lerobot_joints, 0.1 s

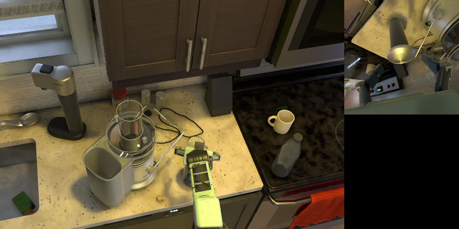R joints -17 5 -32 117 -11 22 19, 549 -164 273, 55 -26 -79, 43 90 0, 123. Torso joints 430. Base. Camera -149 211 1553, 56 -21 -80, -29 -96 5
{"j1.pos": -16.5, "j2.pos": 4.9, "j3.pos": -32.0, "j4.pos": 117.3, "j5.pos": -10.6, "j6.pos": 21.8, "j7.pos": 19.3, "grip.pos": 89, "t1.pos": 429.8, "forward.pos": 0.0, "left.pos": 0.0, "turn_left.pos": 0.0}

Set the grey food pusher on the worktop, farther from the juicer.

{"j1.pos": -12.0, "j2.pos": 10.9, "j3.pos": -29.4, "j4.pos": 116.4, "j5.pos": -3.0, "j6.pos": 16.7, "j7.pos": 12.7, "grip.pos": 87, "t1.pos": 429.8, "forward.pos": 0.1, "left.pos": 0.0, "turn_left.pos": 0.0}
